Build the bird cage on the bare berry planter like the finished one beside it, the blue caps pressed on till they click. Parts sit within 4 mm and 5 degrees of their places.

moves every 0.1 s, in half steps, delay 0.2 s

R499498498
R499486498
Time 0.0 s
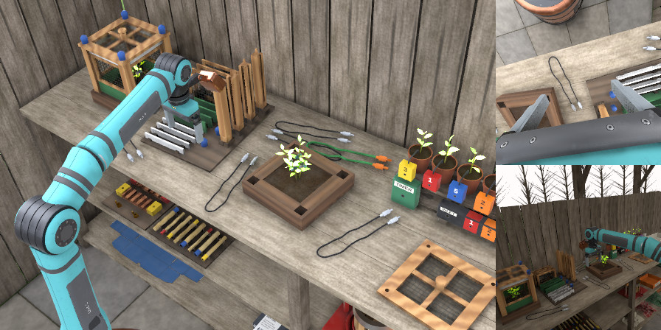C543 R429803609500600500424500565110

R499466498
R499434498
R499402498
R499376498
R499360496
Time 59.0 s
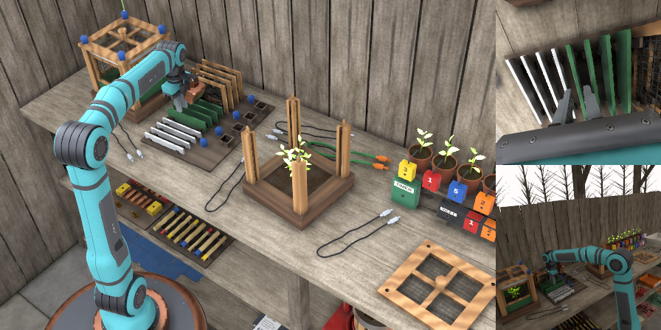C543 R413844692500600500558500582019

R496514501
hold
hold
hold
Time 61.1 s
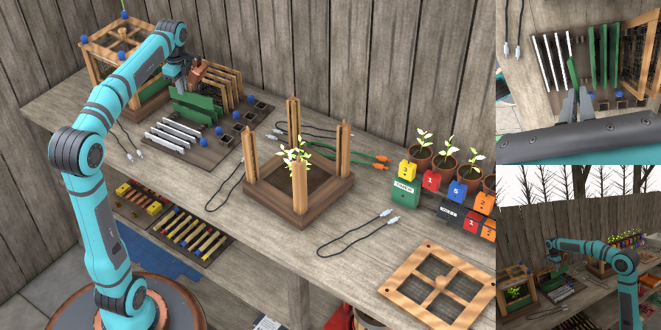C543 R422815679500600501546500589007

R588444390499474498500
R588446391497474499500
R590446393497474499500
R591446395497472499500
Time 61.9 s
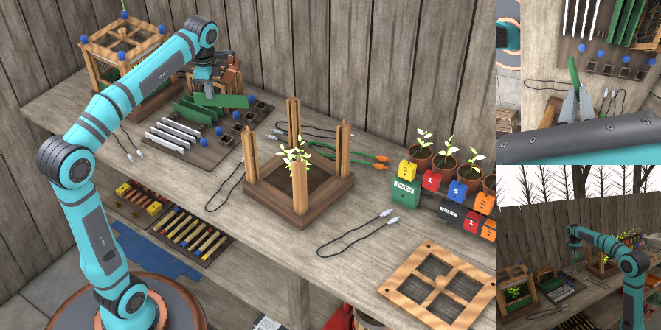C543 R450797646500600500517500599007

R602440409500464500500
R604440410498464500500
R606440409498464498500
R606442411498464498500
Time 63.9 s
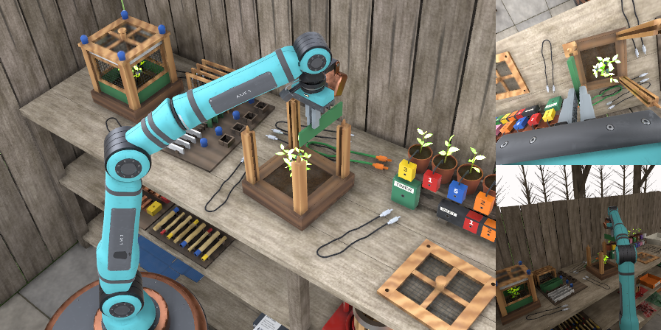C543 R524780578500600500430500571007

R496530499
hold
hold
hold
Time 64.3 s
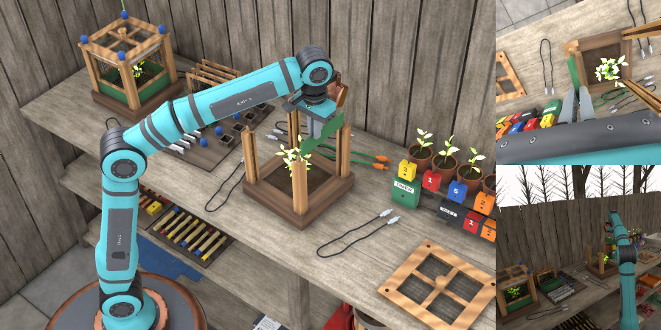C543 R524787578499600500429500571007

hold
hold
hold
R496496501
R494496503
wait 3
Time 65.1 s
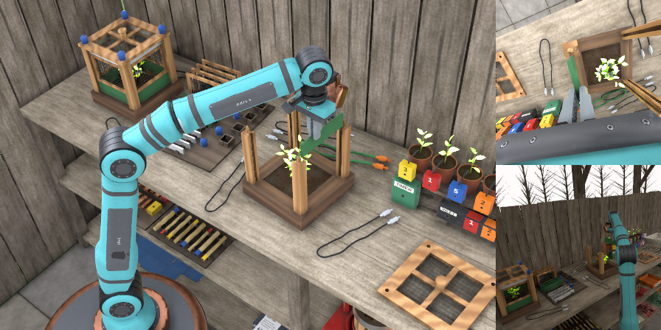C543 R524787578500600500429500571007

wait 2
R496500499
R497504497
R497508497
R497510500
R497512500
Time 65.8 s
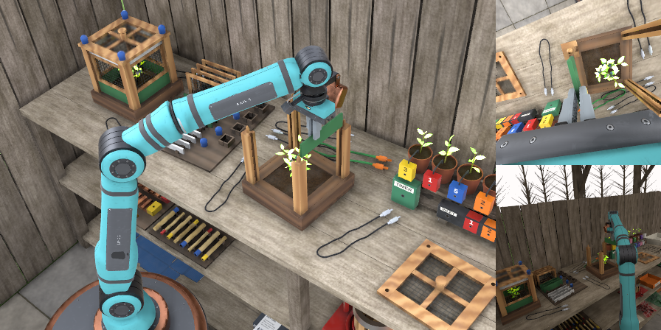C543 R524787578500600500429500571007

R497512500
R497512500
R497512500
hold
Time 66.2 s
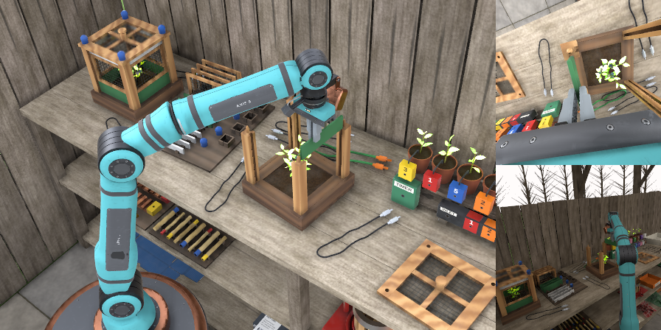C543 R524789578500600500429500571007

hold
hold
hold
R496518499501500499509
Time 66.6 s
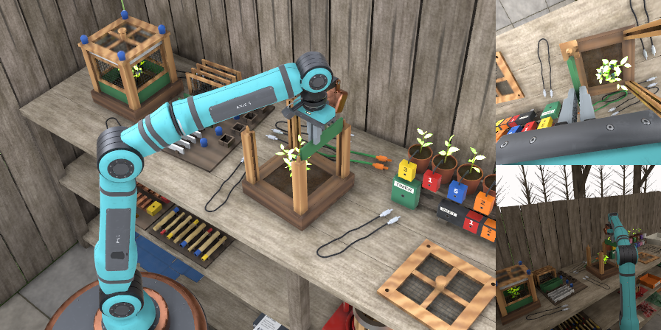C543 R524791578500600500429500571007

R497542500
R497578500
R497606500500500500509
R496622499
R496626499499500499509
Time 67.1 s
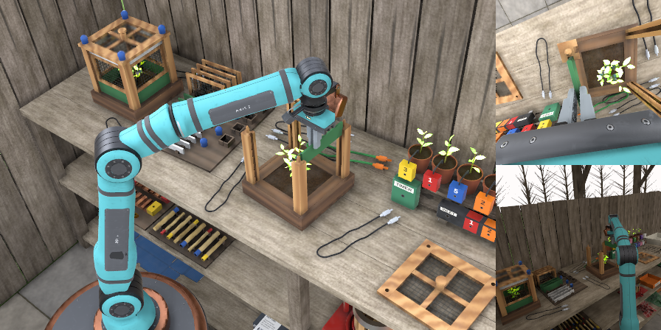C543 R524799578500600501429499571007

R496606499
R496580501500506500500
R496544501500532500500
R497520500500560500500
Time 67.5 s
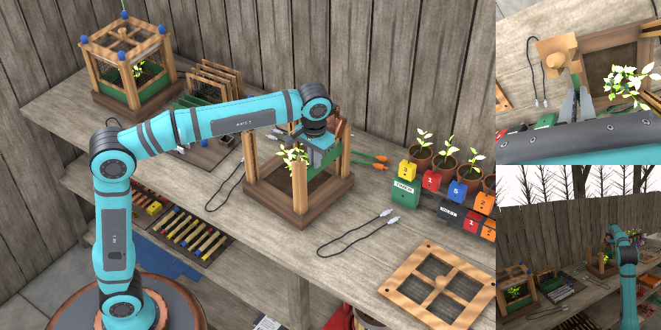C543 R524818578500600500429500571008

R497504500500558500509
R498502499500540500509
R497520501500518500509
R496542500500508500509
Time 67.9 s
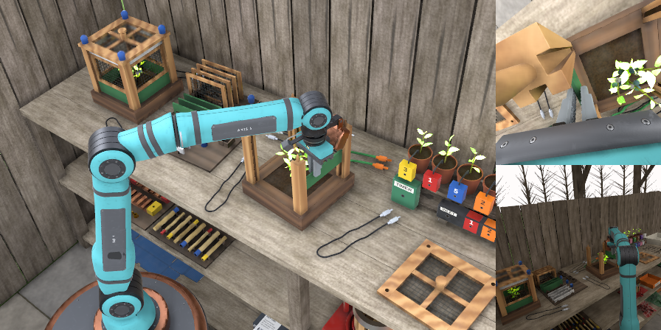C543 R524822578500600500449500586012

R496566500498504499509
R494578499499502497509
R494574499
R494558499501500498509
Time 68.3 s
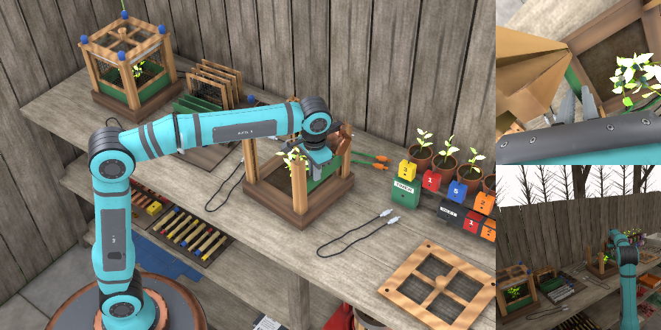C543 R524829578499600500453500588013

R496532500
R497514501502502501509
hold
hold
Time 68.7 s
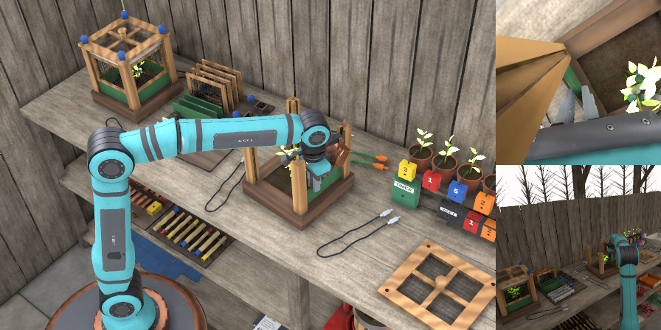C543 R523839578500600500453500588014

R498498499500500500500
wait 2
R496498500500500500510
R496498500500500500506
hold
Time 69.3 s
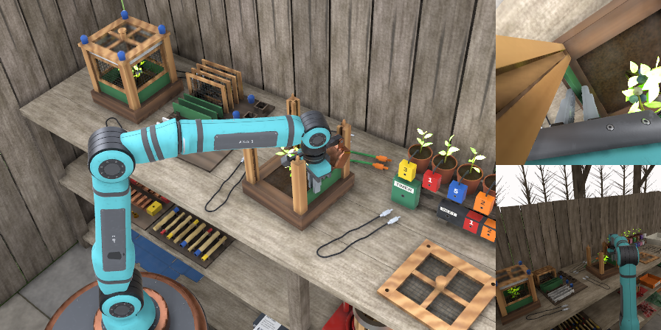C543 R523839578500600500453500588014

hold
R498486499
R498468499
R498438499
R497404501
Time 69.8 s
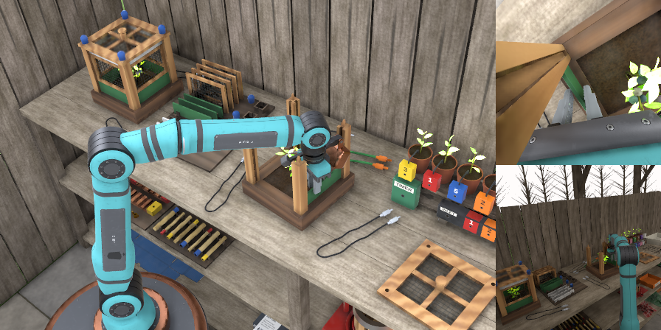C543 R523839578500600500453500588020

R497378501
R497360501
R487360511500502500500
R471366530500506500500
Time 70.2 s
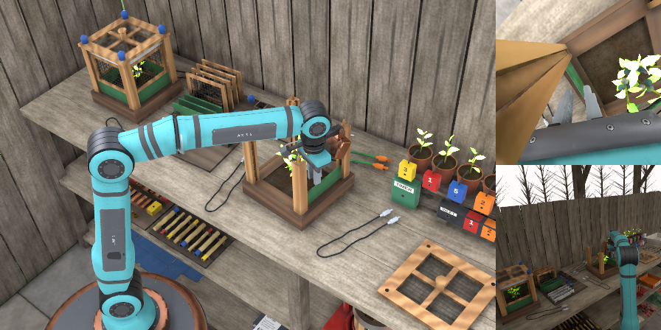C543 R523824578500600500453500588020

R446388555500514500500
R426418579500522500500
R412450597500528500500
R404478606500530500500
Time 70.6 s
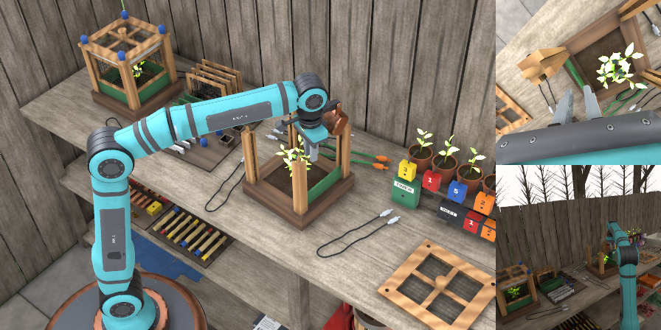C543 R519804583500600500457500590020

R402496609500528500500
R399508610500526500500
R400516611502522501500
R401522610502522501500
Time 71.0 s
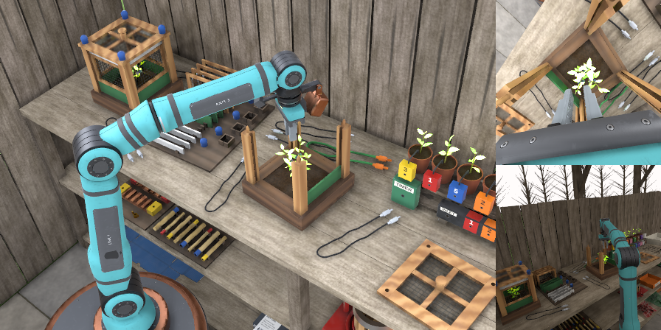C543 R504801599500600500472500596020

R401524610502522500500
R401526608502524500500
R401528610502526500500
R401530609502526500500
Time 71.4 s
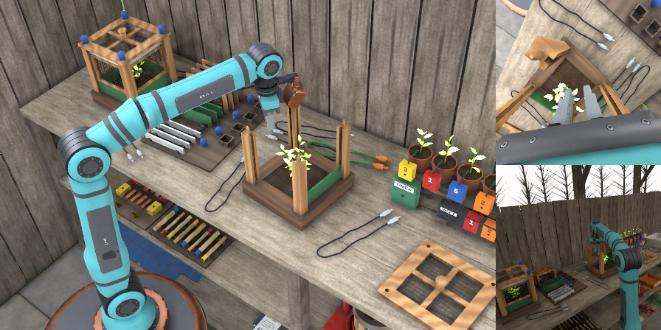C543 R489804617500600500484500599020

R402532608500528500500
R404534607500530500500
R404538607500534502500
R405540607502538502500
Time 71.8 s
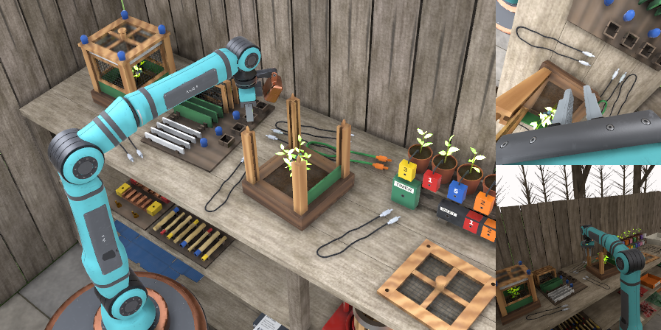C543 R474809634501600500498500600020

R405544605502538502500
R407546606502538500500
R408546606502536500500
R408546607502534500500
